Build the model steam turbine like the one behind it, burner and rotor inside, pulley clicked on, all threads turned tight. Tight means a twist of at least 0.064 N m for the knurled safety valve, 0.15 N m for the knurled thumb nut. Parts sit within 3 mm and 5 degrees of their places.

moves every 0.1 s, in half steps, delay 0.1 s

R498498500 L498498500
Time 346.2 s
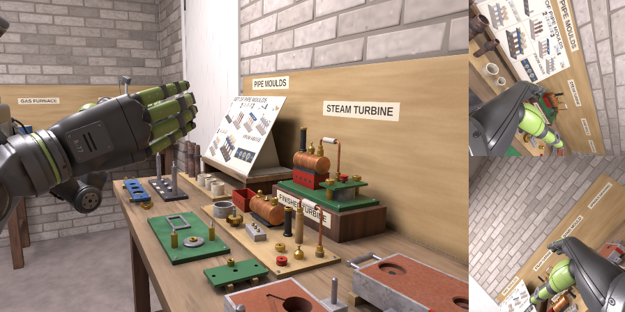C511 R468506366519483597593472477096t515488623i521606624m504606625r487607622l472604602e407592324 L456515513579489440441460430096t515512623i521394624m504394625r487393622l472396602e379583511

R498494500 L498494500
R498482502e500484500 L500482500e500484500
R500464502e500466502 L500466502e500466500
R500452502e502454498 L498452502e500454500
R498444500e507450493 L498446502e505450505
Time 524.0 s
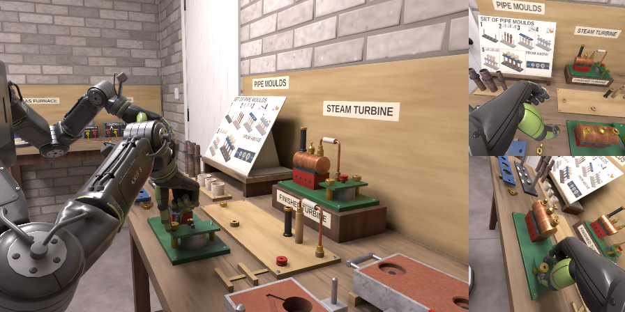C511 R466571427502600501534498594013t513527625i518566626m507544570r491539563l479541557e444551334 L444538501545577454429500430062t515492624i521415625m504414626r487414622l472412609e346542535

Rt493508499i506493499
Rt501509499i499491498
Rt508510499i495490498
Rt508509499i495490498
Rt509505499i496494498
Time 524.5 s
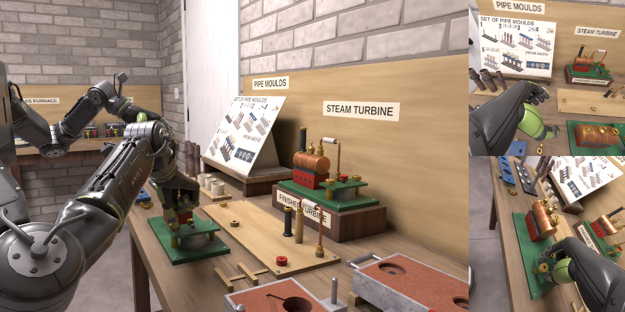C511 R466571427502600501534498594000t502536624i527556625m507544570r491539563l479541557e444551334 L444538501545577454429500430062t515492624i521415625m504414626r487414622l472412609e346542535

Ri496494497
Rt510505499i495494497
Rt510506498i495494497
Rt510507498i494494497
Rt510508497i494493497
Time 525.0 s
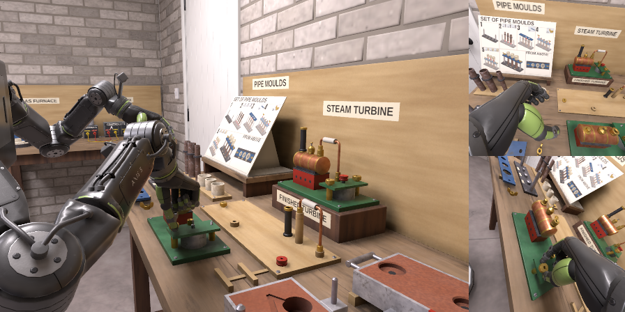C511 R466570427502600501534498594003t506533625i523559626m507544570r491539563l479541557e444551334 L444538501545577454429499430062t515492624i521415625m504414626r487414622l472412609e346542535

Rt510509497
Ri498491497
Rt507510497
Rt503498500i499502500
Rt502495500i499505500
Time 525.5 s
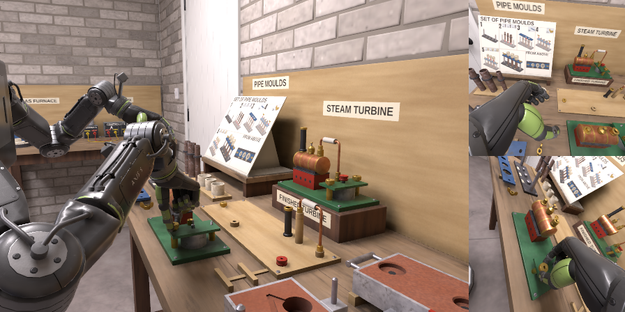C511 R466571427502600501534498594006t515531624i516561625m507544570r491539563l479541557e444551334 L445538501545577454429499430062t515492624i521415625m504414626r487414622l472412609e346542535

Rt500496500
Rt494498500i505502500
Rt488502500i511498500
Rt485506500i513494500
Rt490508500i509493500
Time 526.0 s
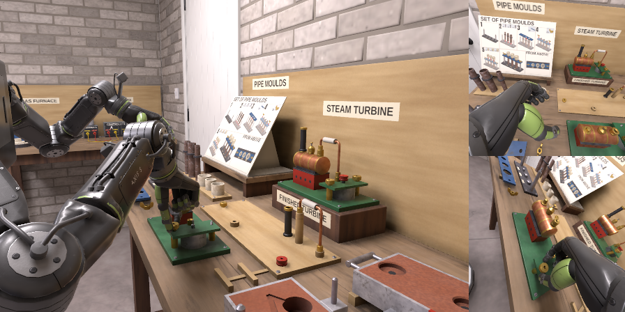C511 R466571427502600501534498594012t510527625i521565626m507544570r491539563l479541557e444551334 L444538501545577454429500430062t515492624i521415625m504414626r487414622l472412609e346542535

Rt498509499i502492499
Rt505510499i496491498
Rt508510499i494490497
Rt509505500i496493498
Ri496494498
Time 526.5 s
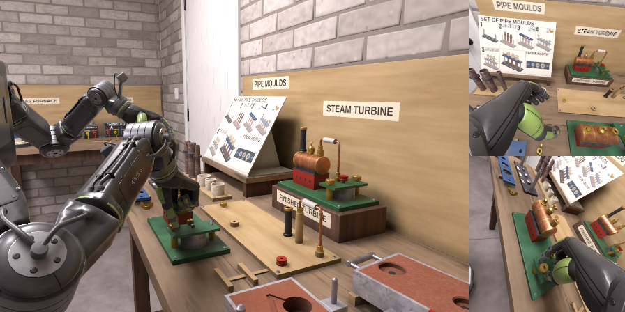C511 R466571427501600501534498594000t503537624i526556625m507544570r491539563l479541557e444551334 L444538501545577454429500430062t515492624i521415625m504414626r487414622l472412609e346542535

Rt510505499i496494498
R498500498i495494497
Rt510506498i495494497
Rt510507498i494493497
Rt510508497i495492497
